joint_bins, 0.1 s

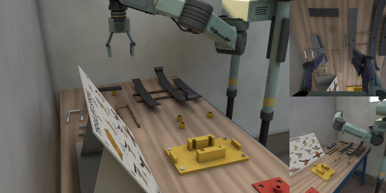R joints -42 113 76 97 65 99 35, 696 -101 231, 0 -1 -100, -99 10 0, 84. Torso joints 618. Base. Camera 910 1054 515, -24 -89 -39, -96 27 -3

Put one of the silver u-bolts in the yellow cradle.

125 127 134 122 131 125 116 178 128 128 128 128
